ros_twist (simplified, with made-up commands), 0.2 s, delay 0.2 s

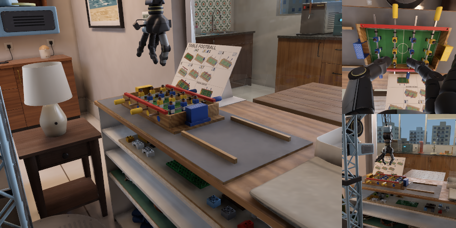R 573 -27 252, 0 1 -100, -5 100 1, 36, tips 0 -30 176, 30 125 157, 0 28 178, -30 123 159. Base. Camera 53 -1098 420, 44 84 -32, 88 -48 -6

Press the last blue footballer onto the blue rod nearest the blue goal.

twist: {linear: {x: -0.024, y: 0.020, z: -0.001}, angular: {x: 0.00, y: 0.00, z: 0.00}}
gripper: {position: 0.035}
thumb: {thumb_x: 0.000, thumb_y: 0.000, thumb_z: 0.000}
index: {index_x: 0.000, index_y: 0.000, index_z: 0.000}
middle: {middle_x: 0.000, middle_y: 0.000, middle_z: 0.000}
ring: {ring_x: 0.000, ring_y: 0.000, ring_z: 0.000}
cmd_vel: {linear: {x: 0.000, y: 0.000}, angular: {z: 0.00}}
